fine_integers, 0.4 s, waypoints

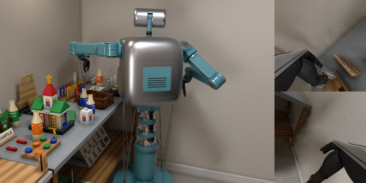R 249 -350 0, -9 0 -100, 100 0 -9, 96, tips 15 -12 123, 21 106 124, 4 106 125. L 631 360 106, -1 0 -100, -88 48 1, 16, tips 15 -25 124, 15 -69 126, 7 -43 74. Base. Camera -1628 511 664, 92 -24 -31, -24 -97 4
24880,-34972,11,-21734,-21735,988,9600,1502,-1202,12307,2122,10564,12425,404,10633,12533,63091,36046,10594,15990,-26961,-40,1644,1500,-2482,12398,1545,-6922,12554,651,-4331,7380,0,0,0

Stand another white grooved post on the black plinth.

24876,-34974,32,-21752,-21750,947,9600,1500,-1198,12309,2123,10560,12426,403,10630,12534,63093,36037,9663,15990,-26979,-33,1679,1508,-2586,12449,1543,-6764,12552,647,-4379,7349,-38,3,0
